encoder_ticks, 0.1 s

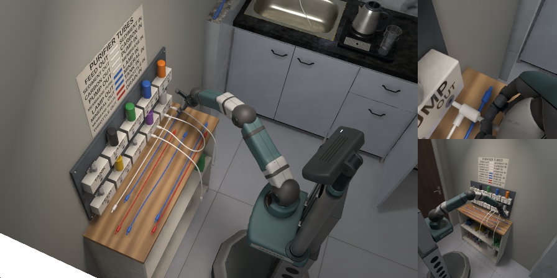R joints 32 56 67 30 68, 696 -354 898, 44 38 -81, 6 -91 -40, 0, tips 19 42 106, 19 56 107, 6 45 63. Torso joints 625. Base. Camera 115 889 2517, 18 -57 -80, -92 -38 6
2412,2681,2816,2384,2827,0,19,42,106,19,56,107,6,45,63,625,0,0,2048

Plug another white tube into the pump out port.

2410,2690,2798,2393,2828,0,20,58,95,22,42,98,6,45,63,625,0,0,2048
